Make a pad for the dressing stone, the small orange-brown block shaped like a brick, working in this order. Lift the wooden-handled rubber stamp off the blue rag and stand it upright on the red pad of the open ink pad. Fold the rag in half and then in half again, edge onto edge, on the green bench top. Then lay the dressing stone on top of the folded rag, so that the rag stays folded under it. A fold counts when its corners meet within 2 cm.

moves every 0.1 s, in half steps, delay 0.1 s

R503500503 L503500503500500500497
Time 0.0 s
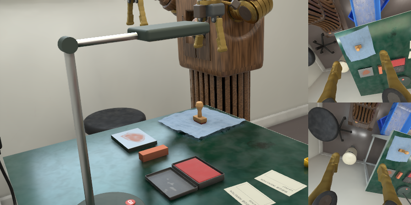C518 R478532582500600500549500413100e472481658 L535546510500600500549500413100e555450575

L503504501499498503500
L499514503496494506489
L495534504491488511500
L489556504485480518489
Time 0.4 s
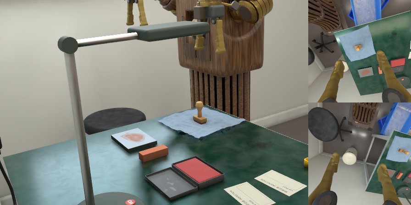C518 R479532582500600500550500413100e472481658 L535549510497600498552500414087e555450574

L485576505480474521500
L483586506476470525489
L484590507475468527500
L485590507475466527489
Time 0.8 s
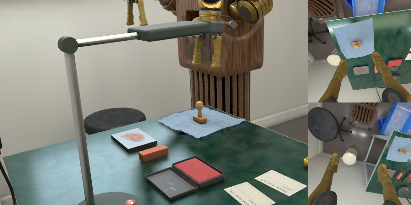C518 R478532582500600500550500413100e472481658 L532561511487598487563498422066e556450571

L489590506475466527500
L491586505476468525496
L493570504480472521500
L494548502484480516500e535574381
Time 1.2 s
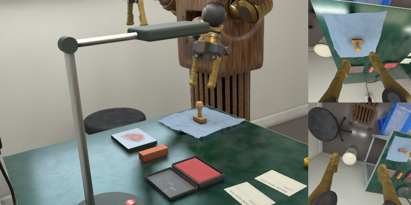C518 R479532582500600500550500413100e472481658 L529578512476592469578499437052e573456543

L496528501489486510500
L501514502494492506500
L503506501
hold
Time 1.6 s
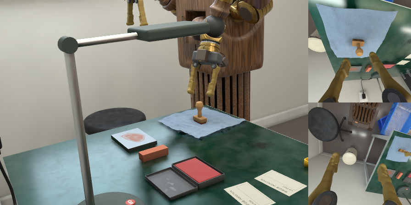C518 R478532582500600500550500413100e472481658 L528581512474589463581500442052e578463533

hold
L504500501
hold
hold
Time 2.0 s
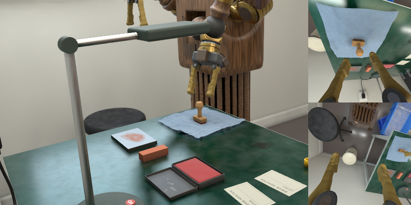C518 R478532582500600500550500413100e472481658 L528581512474589463581500442052e578463533

hold
hold
L508498499
L510498499
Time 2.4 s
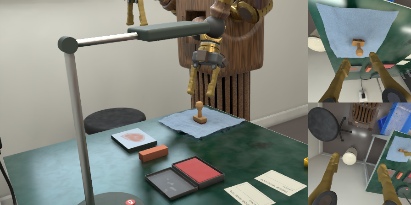C518 R479532582500600500550500413100e472481658 L528581512474589463581500442052e578463533

hold
L507500502
hold
hold
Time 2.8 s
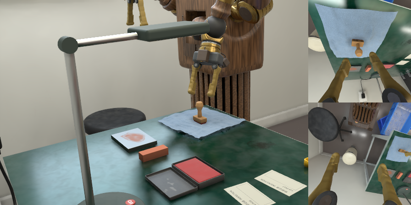C518 R479532582500600500550500413100e472481658 L528581512474589463581500442052e579463533

hold
L504508499
L503518495500500500492
L499534490
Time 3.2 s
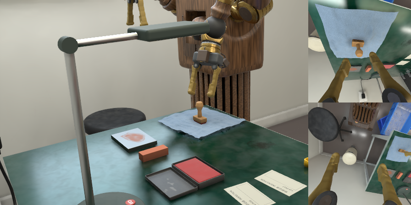C518 R479532582500600500550500413100e472481658 L528582512474589463581500442052e579464532

L496548487
L496552487
L496550489
L498536492
